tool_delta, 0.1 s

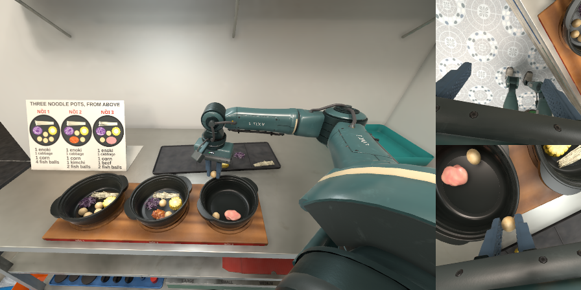R -14 407 419, -2 100 2, -96 -2 27, 21. L -499 283 128, 0 100 0, 79 0 62, 110. Base. Head -38 35. Camera 525, 0 57 82, 100 0 0

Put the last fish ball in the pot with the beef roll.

R527466510500500482496 L500500500500500500500
